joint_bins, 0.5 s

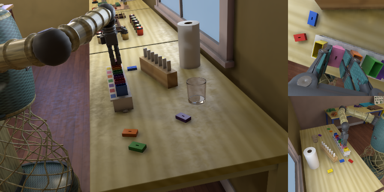R joints 104 35 86 116 101 81 -109, 632 6 124, 4 13 -99, 16 -98 -12, 30. Torso joints 554. Camera 802 -1383 604, -3 89 -45, 99 -2 -11

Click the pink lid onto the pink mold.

131 115 122 119 134 150 130 47 128
